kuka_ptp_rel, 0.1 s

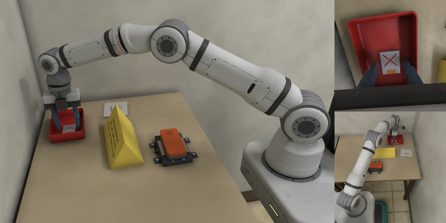R joints 26 58 51 0 71 64, 706 -321 31, -1 0 -100, -100 1 1, 52. Torso joints 388. Base. Camera 556 569 558, -19 -85 -50, -98 22 -1

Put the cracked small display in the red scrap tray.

PTP_REL {A1 -0.01, A2 -1.62, A3 -0.04, A4 -0.01, A5 1.63, A6 0.01}
